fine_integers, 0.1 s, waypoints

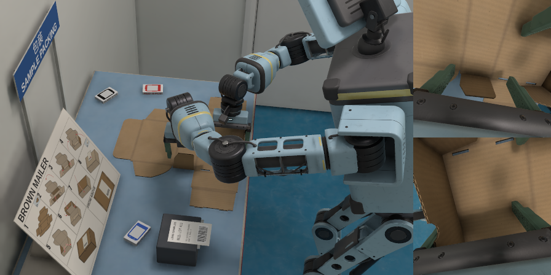R 447 -32 16, -5 26 -96, 98 19 0, 109. L 552 84 45, -8 -4 -100, -98 -17 9, 100. Base. Camera 122 1396 1435, 20 -70 -69, -95 -30 3
44677,-3189,1638,-18625,-22543,-2600,10872,55222,8417,4525,23360,-19691,-497,9966,0,0,0

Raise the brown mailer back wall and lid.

44370,-3111,286,-18414,-22313,-1916,10952,54579,10275,4531,23189,-19552,-1113,9966,-2,23,0
